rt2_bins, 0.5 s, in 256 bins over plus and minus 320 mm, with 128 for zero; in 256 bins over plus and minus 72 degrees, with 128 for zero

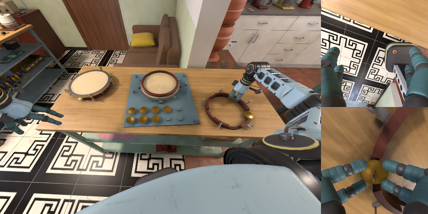R 414 -612 9, 0 0 -100, -56 83 0, 21, tips 19 -18 111, 19 19 111, -19 19 110, -19 -21 109. L 461 386 153, 0 0 -100, 0 -100 0, 112, tips 19 66 131, 19 -66 131, -19 -66 131, -19 66 131. Base. Head -18 54. Camera 122 -23 550, 55 -17 -82, -30 -95 0

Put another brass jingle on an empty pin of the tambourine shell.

0 128 128 128 128 128 128 164 128 122 130 128 134 130 128 134 130 128 123 130 128 128 128 128 128 128 0 128 128 128 128 128 128 128 128 128 128 128 128 128 128 128 128 128
